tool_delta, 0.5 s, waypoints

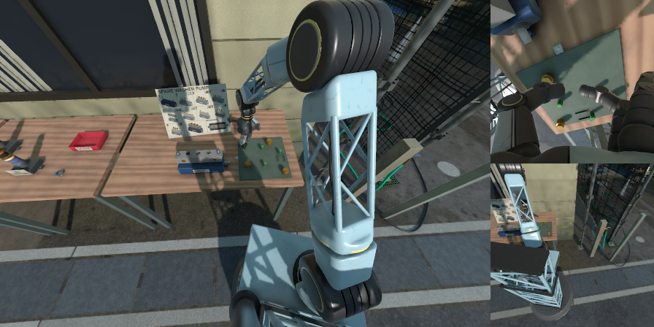R 8 686 626, 0 100 -1, 37 1 93, 23, tips 0 -24 157, 30 121 161, 0 22 160, -30 123 159. Base. Camera 1626, 0 82 57, 100 0 0

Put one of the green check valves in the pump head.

R430576553500500488499t500501500i500505496m500500500r500502498 B500500500
